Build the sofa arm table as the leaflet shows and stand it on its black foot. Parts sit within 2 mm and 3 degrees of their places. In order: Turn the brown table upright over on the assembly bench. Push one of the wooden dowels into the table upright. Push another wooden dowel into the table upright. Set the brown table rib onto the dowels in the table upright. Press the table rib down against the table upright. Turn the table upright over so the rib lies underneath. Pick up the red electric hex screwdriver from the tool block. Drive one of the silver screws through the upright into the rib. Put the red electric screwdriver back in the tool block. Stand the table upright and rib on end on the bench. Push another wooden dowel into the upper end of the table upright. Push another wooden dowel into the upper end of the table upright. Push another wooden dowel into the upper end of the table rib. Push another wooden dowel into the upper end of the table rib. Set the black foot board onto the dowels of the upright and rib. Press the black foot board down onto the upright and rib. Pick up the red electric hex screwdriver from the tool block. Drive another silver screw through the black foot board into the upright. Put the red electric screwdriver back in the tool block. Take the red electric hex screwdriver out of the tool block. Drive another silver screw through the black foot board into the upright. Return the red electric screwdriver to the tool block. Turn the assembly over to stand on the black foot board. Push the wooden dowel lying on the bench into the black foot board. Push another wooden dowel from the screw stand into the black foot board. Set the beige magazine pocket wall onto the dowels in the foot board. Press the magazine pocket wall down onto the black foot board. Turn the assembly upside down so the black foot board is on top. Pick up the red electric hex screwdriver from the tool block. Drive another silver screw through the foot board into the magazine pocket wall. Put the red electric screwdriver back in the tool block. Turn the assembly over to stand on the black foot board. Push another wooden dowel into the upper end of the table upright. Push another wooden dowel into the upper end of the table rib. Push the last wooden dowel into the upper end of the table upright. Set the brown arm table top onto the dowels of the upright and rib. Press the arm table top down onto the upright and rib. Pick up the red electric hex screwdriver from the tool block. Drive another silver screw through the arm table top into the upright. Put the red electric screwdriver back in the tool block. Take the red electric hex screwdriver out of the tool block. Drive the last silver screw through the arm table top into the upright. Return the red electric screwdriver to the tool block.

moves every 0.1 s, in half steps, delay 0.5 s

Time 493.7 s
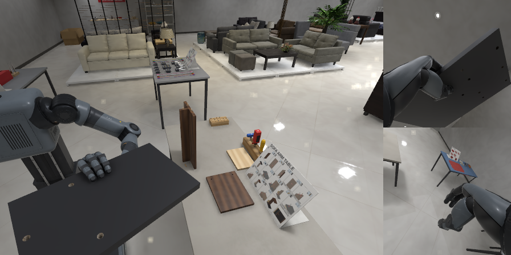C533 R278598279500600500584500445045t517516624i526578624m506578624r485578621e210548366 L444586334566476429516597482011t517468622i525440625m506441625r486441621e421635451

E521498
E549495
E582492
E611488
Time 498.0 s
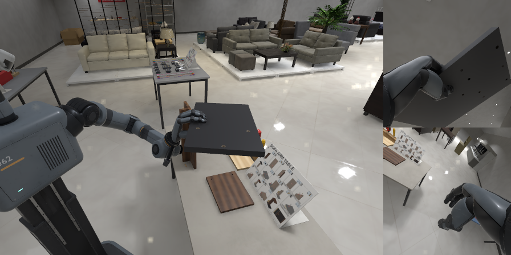C533 R426599249500600500599500515045t517516624i526578624m506578624r485578621e317548268 L512586401597476491524597498011t517468622i525440625m506441625r486441621e416635473

B551505583
B549504580
B549504580
B548504580
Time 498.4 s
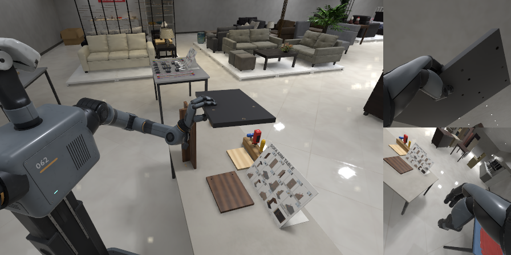C533 R477599265500600500592500540045t517516624i526578624m506578624r485578621e367548255 L523586433596476516523597504011t517468622i525440625m506441625r486441621e411635479

B547504578
B546504576
B544504572
B543504570
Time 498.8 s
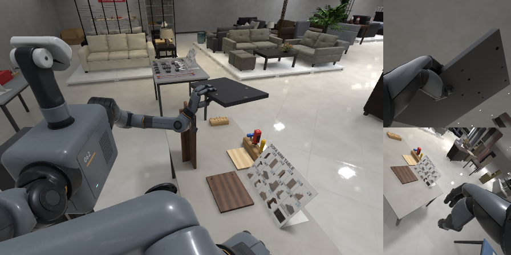C533 R530599298500600500576500565045t517516624i526578624m506578624r485578621e433548258 L524586473587476543521597510011t517468622i525440625m506441625r486441621e403635484

B541504567
B539504563
B536503557
L495494496 B534503552
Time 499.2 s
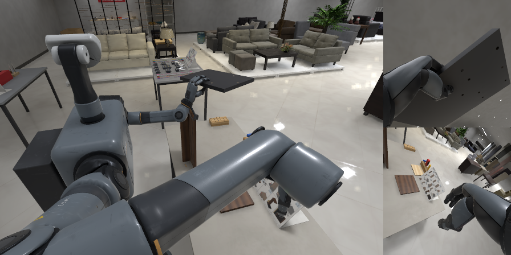C533 R564599336500600500558500581045t517516624i526578624m506578624r485578621e479548274 L516586504574476563518597515011t517468622i525440625m506441625r486441621e396635486

R495498493 L497494494 B532503548
B529502543
B526502536
B523502532
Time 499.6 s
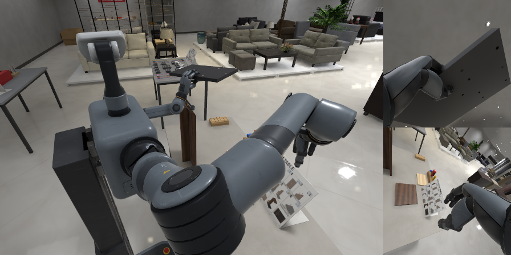C533 R584599372500600500542500591045t517516624i526578624m506578624r485578621e507548291 L504586527561476576515597518011t517468622i525440625m506441625r486441621e391635487

B520501528
L498492493 B517501523
B514501519
B511501516
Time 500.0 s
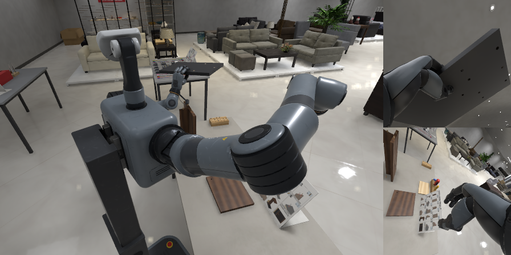C533 R596599409500600500524500597045t517516624i526578624m506578624r485578621e538548318 L489586547545476586511597521011t517468622i525440625m506441625r486441621e385635486

R499498492 L501494493 B508501512
L500494494 B505501507
B502501505
B500501511
